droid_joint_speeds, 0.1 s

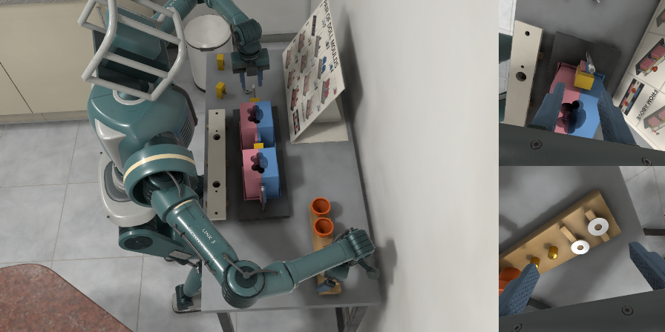R joints 75 69 -87 82 -81 91 -136, 413 -430 63, -26 17 -95, -54 -84 -1, 110. L joints 94 49 -84 124 -83 96 -21, 362 165 199, 0 1 -100, 99 -13 0, 41. Torso joints 362. Base. Camera 149 -899 1378, 9 54 -84, 97 -24 -5

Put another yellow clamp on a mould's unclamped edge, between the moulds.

[-0.05, -0.01, -0.02, 0.00, -0.02, -0.07, 0.00, 0.00, -0.21, 0.63, 0.07, 0.36, 0.00, 0.17, 0.91, 0.63, 0.032, 0.000, 0.000, 0.00]
